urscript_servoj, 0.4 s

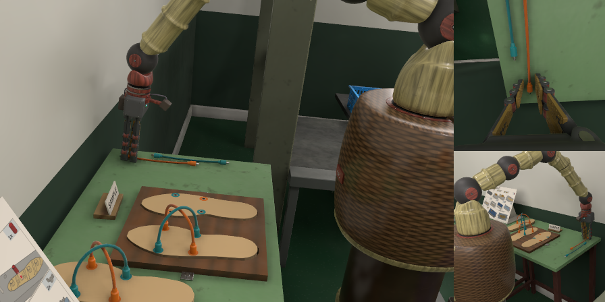R joints 17 71 -4 76 3 31 -16, 749 -212 22, 10 0 -99, 6 100 0, 26. Torso joints 352. Camera 537 1000 589, -5 -91 -41, -100 1 9
servoj([0.2977, 1.2347, -0.0704, 1.3289, 0.0529, 0.5446, -0.2766])
rq_move(205)
set_torso([0.352])

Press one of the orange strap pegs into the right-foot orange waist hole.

servoj([0.2968, 1.2335, -0.0687, 1.3326, 0.0483, 0.5341, -0.2722])
rq_move(254)
